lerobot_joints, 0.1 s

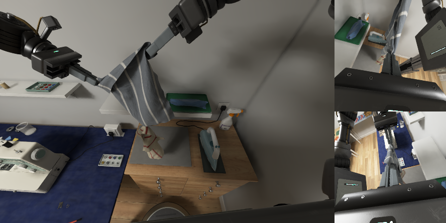R joints 123 31 -76 106 -51 33 -59, 441 3 1555, 3 77 -63, 98 -15 -14, 2. L joints 122 54 -98 102 -47 60 -100, 470 197 1463, -19 -80 -57, -98 14 12, 2. Torso joints 946. Base. Head -5 45. Camera 132 -7 1644, 70 -6 -71, -9 -100 0
{"right_j1.pos": 123.0, "right_j2.pos": 30.7, "right_j3.pos": -76.2, "right_j4.pos": 106.1, "right_j5.pos": -50.8, "right_j6.pos": 33.0, "right_j7.pos": -58.6, "right_grip.pos": 2, "left_j1.pos": 121.6, "left_j2.pos": 53.9, "left_j3.pos": -98.2, "left_j4.pos": 101.9, "left_j5.pos": -47.1, "left_j6.pos": 60.0, "left_j7.pos": -99.6, "left_grip.pos": 2, "t1.pos": 946.0, "forward.pos": 0.0, "left.pos": 0.0, "turn_left.pos": 0.0, "pan.pos": -5.0, "tilt.pos": 45.1}

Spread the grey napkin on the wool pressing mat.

{"right_j1.pos": 124.1, "right_j2.pos": 30.2, "right_j3.pos": -75.1, "right_j4.pos": 105.0, "right_j5.pos": -51.6, "right_j6.pos": 35.6, "right_j7.pos": -56.4, "right_grip.pos": 3, "left_j1.pos": 120.6, "left_j2.pos": 54.4, "left_j3.pos": -96.9, "left_j4.pos": 103.7, "left_j5.pos": -46.8, "left_j6.pos": 60.1, "left_j7.pos": -96.3, "left_grip.pos": 2, "t1.pos": 946.0, "forward.pos": 0.0, "left.pos": 0.0, "turn_left.pos": 0.0, "pan.pos": -5.0, "tilt.pos": 45.1}
